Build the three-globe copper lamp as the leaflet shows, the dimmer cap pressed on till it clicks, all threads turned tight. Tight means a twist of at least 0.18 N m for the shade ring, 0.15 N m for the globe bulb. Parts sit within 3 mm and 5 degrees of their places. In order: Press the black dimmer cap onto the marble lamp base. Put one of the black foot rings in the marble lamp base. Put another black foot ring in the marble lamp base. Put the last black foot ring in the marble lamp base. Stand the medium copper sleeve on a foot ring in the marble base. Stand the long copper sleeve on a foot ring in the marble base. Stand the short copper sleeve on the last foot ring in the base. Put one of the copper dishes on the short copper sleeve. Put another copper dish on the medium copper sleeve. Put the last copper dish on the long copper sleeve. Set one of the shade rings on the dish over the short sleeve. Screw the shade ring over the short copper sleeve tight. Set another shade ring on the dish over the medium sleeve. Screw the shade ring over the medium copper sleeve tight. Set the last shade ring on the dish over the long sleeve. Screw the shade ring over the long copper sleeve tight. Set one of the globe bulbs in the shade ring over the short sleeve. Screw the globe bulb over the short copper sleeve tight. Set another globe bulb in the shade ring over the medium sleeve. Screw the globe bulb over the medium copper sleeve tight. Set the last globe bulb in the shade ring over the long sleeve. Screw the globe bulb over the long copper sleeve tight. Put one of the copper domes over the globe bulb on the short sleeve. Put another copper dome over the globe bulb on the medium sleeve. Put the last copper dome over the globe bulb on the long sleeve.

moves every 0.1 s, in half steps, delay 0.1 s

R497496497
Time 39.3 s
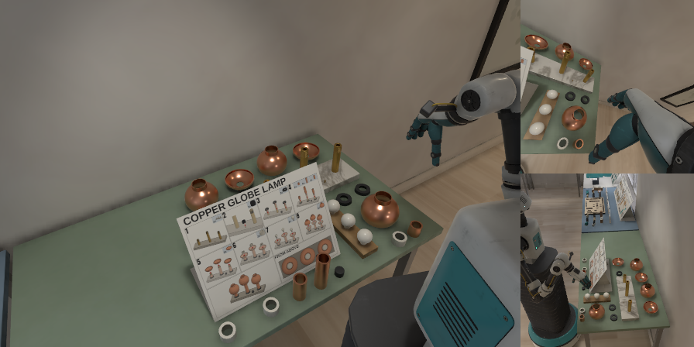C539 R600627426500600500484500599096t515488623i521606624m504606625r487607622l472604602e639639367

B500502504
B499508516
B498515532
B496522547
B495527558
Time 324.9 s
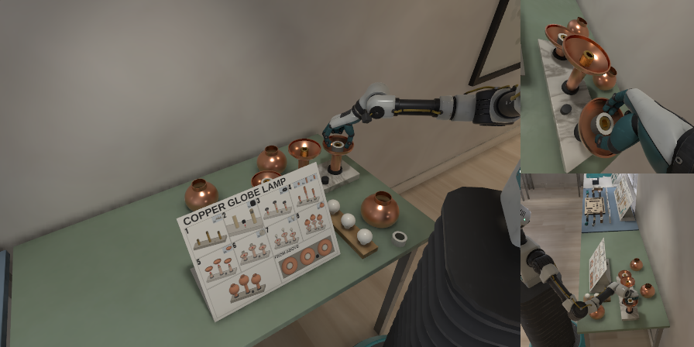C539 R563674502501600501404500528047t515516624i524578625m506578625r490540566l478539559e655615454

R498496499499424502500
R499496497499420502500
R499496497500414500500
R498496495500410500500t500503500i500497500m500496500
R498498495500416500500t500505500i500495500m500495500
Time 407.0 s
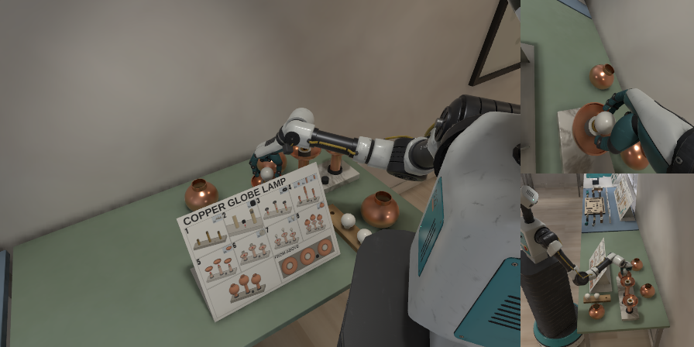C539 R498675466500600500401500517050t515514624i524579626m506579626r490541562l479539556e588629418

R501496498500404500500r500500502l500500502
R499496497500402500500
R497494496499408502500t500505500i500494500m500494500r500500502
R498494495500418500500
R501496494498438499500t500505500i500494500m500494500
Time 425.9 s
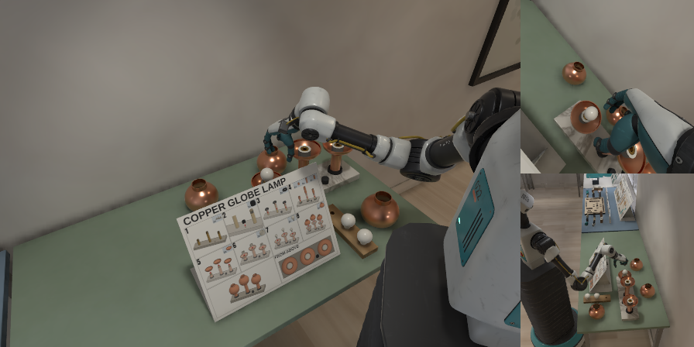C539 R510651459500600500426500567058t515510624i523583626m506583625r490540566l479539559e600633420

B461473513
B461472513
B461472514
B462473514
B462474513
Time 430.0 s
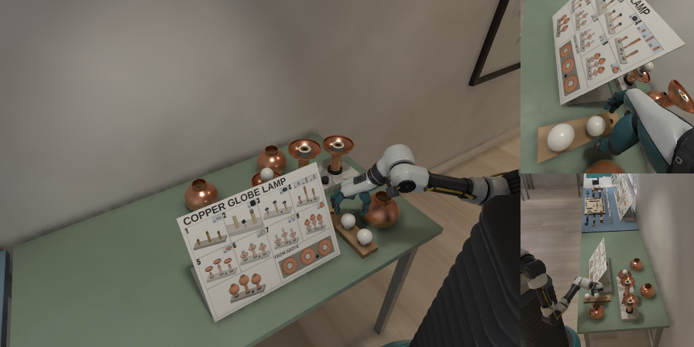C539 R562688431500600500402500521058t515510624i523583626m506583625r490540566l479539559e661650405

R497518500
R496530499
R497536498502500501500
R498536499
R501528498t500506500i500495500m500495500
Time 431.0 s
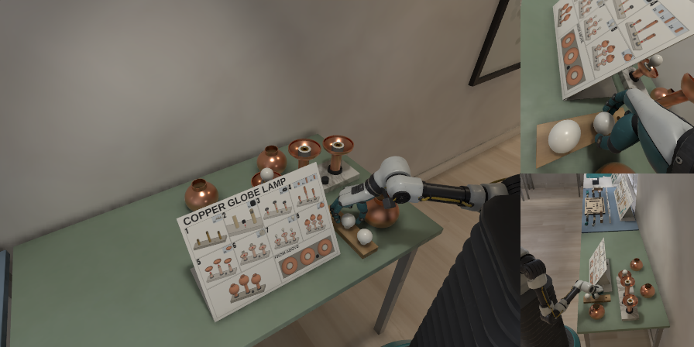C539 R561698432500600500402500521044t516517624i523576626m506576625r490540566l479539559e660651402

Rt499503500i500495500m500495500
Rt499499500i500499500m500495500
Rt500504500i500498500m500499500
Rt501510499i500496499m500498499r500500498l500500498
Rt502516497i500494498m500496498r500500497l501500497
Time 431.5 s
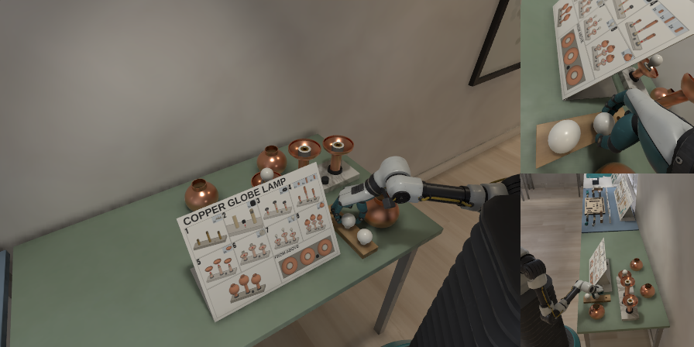C539 R561698432500600500402500521040t515518624i523573626m506572626r490540566l479539559e660651402

Ri499493498m500494498r500500497
R500492497t501515497i499491498m500492498r500500497l501501497
R500480497r500500497
R498470499i499491499r500500497l500500498
R499462502500498500500r500500497l500500498
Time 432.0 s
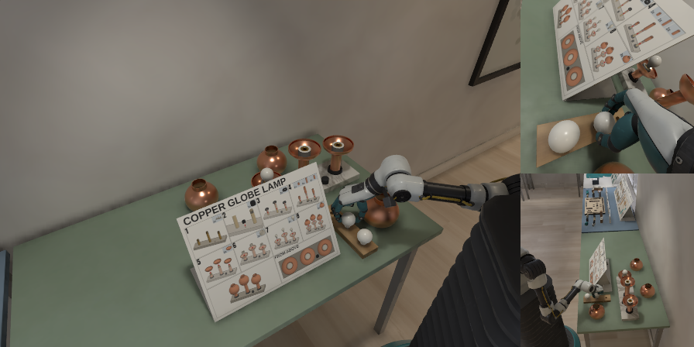C539 R561696432500600500402500521037t515520624i524572625m507572625r490540561l479540555e661651402

R499458512500492500500
R497450528500484500500r500501497l500501498
R492436544500472500500
R487416558500464500500
R484400565500458500500r500501499l500501499
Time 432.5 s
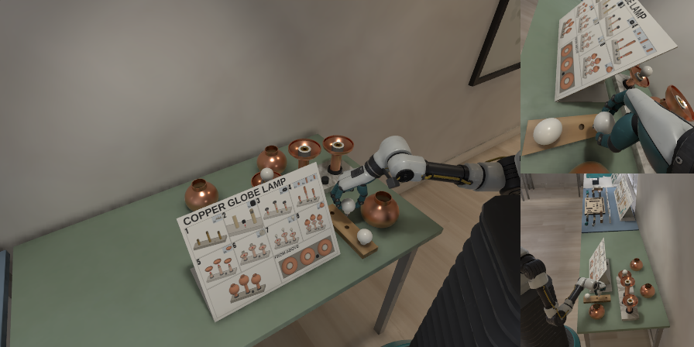C539 R560684438500600501400500508037t515520624i524572626m507572625r490541557l479541552e662646416

R482396569498456499500
R480396575498454499500
R483402587498454499500r499501499
R487410602500454500500
R496430616499458502500
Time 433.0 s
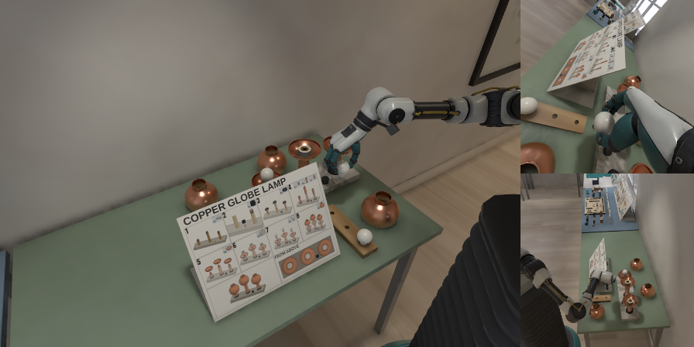C539 R557661457501600500405501470037t515520624i524572626m507572625r490542556l478541551e659616452

R506452624499462502500
R516476626499468502500
R523492621500470500500
R523504607500476500500
R523512591500482500500
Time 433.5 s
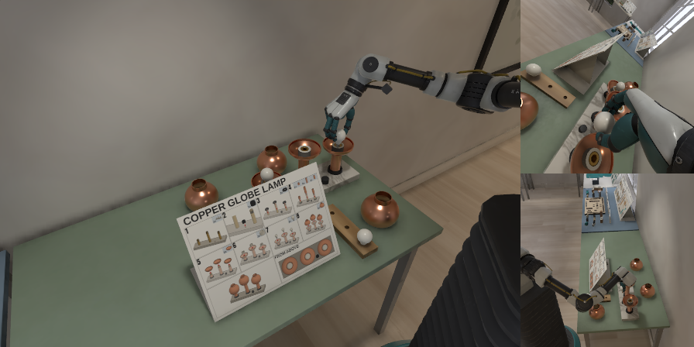C539 R560653488500600500417500444037t515520624i524572626m507572625r490542556l478541551e645607458

R517514567501486498500
R514516548
R508516523504494498500
R507518508
R504514498
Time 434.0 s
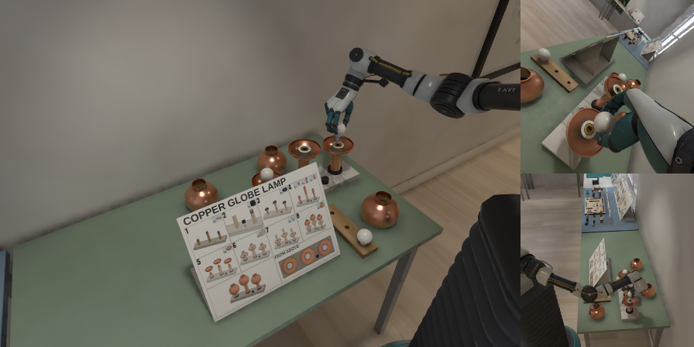C539 R563657502500600500422500437037t515520624i524572626m507572625r490542556l478541551e627607456

hold
hold
Rt502515497r500501500
hold
hold
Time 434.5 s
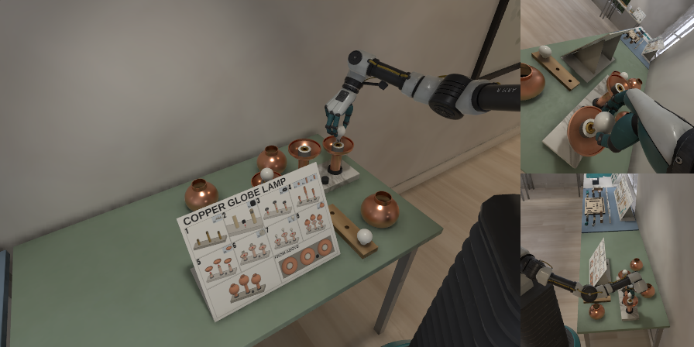C539 R563659502500600500422500437037t516520624i524572626m507572625r490542556l478541551e626607455

hold
R505494494
hold
hold
R504496495
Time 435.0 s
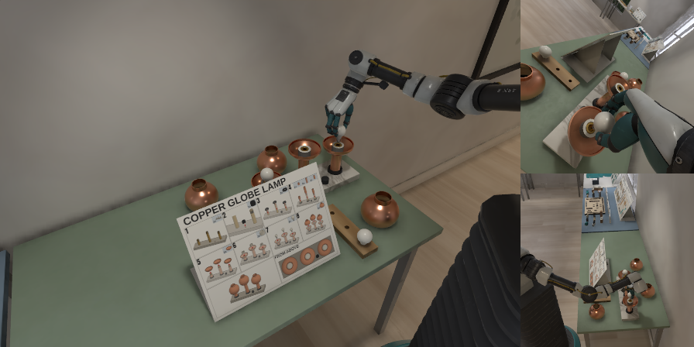C539 R563659502500600501422500437037t516520624i524572626m507572625r490543556l478541551e627608456

hold
hold
R504504495t501517497i499490498m499492498
R504510495497500500500t502521495i499488497m499490497
R502516494t502522495
R501514496500500500500m500490497
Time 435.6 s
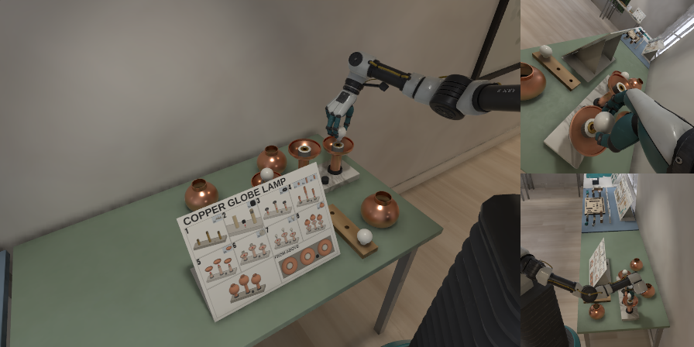C539 R564661502500600499422500437036t516520624i524571625m506571625r490543556l478541551e627608455

R501514496
R504512495
hold
hold
R502500497500520500500
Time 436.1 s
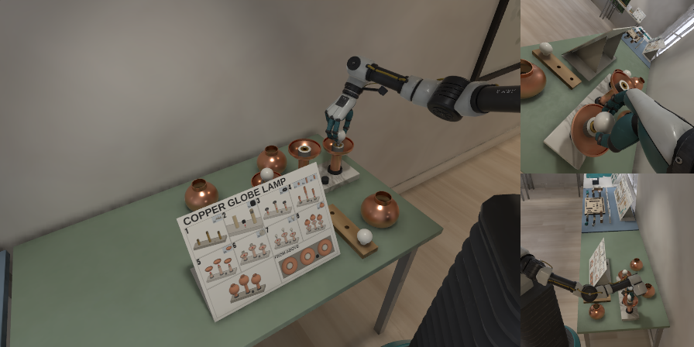C539 R563664502500600500422500437036t516520624i524571625m506571625r490543556l478541551e625608455

R502500497500542500500
R505500496500562500500
R505500496500574500500
R502500497500580500500
R502500497500580500500
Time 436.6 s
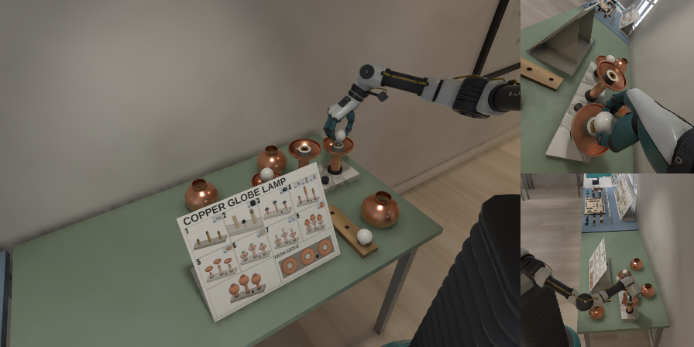C539 R564664502500600500403500475036t515520624i524571625m506571625r490543556l478541551e643610457

R502500497500576500500
R502500497500572500500
R501500496500570500500
R501500496500572500500
R501500496500576500500
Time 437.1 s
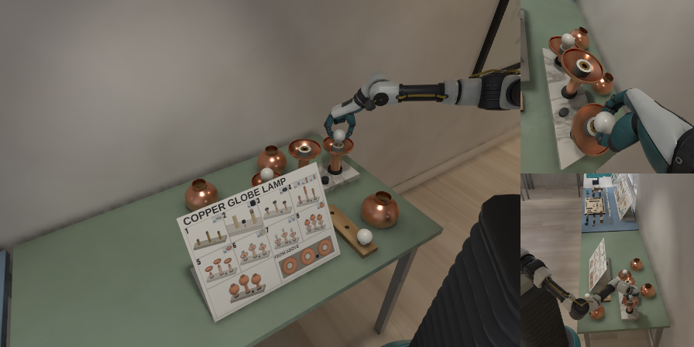C539 R564664502500600500407500536036t515520624i524571625m506571625r490543556l478541551e657606458

R501500496500578500500
R502500497500592500500
R502500497501612498500
R502500497501626498500
R501500498500632497500
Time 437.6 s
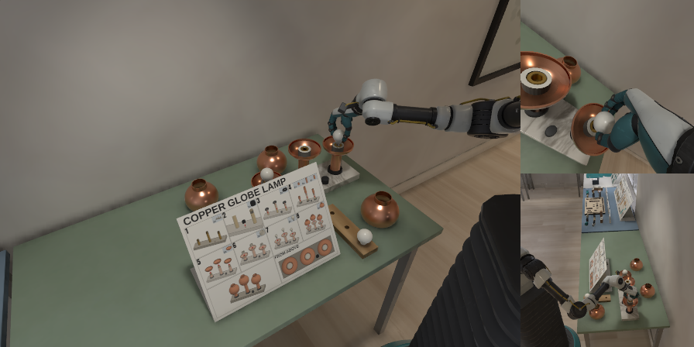C539 R564664502499600500459500591036t516520624i525571625m507571625r490543556l478541551e651622449

R501500498500630497500
R502500497500632497500
R501500496500622497500
R501500496500610497500
R502498497501598498500
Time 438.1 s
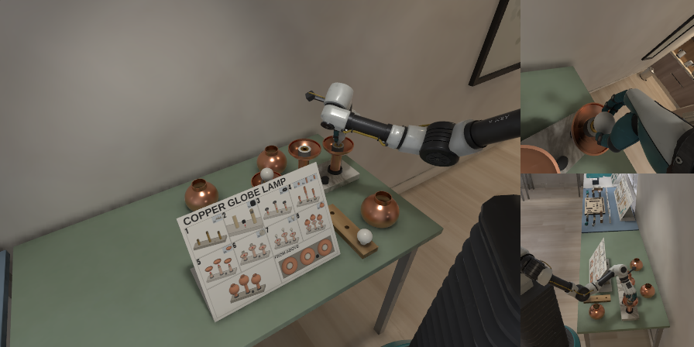C539 R564664502499600499560501580036t516520624i524571625m506571625r490543556l478541551e616630434

R504498495501580498500
R504498495501562498500t503517496i498492498m500493498
Rt501506499i499497499m500498499
R502498497500508500500t500499500i500501500m500501500
R502498497500480500500t500497500i501503500m500503500
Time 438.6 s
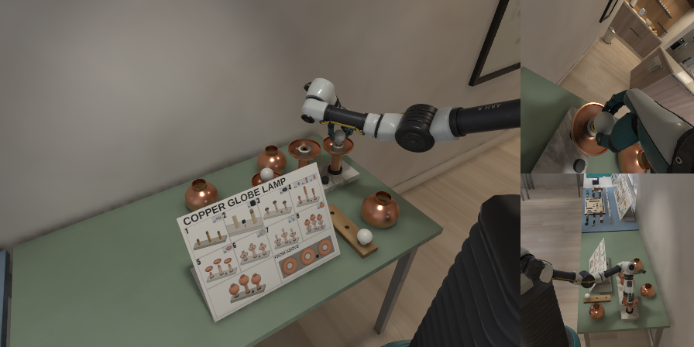C539 R564665502500600500592500540038t515519624i524571625m506571625r490543556l478541551e597617433

R502498497500460500500t500495500i500505500m500505500
R502496497500434500500t500495500i500506500m500507500r500499502l500499501
R501494498500414500500t500498500m500505500r500498506l500498505
R503494500500398500500r500499504l500499504
R501496498500386503500t500501500
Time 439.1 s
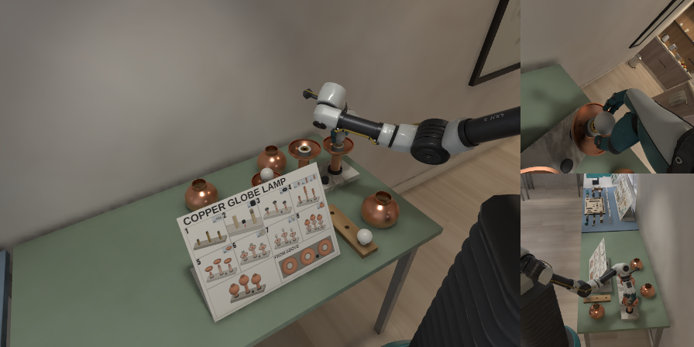C539 R564665502500600500562500579050t515514624i524578625m506579625r490541560l478540554e609627432

R501496498500376503500r500500502l501500502
R501494498499372502500
R500494497500370500500r500500502
R498494496499370502500r500500502l500500502
R499494494498382503500r500500502
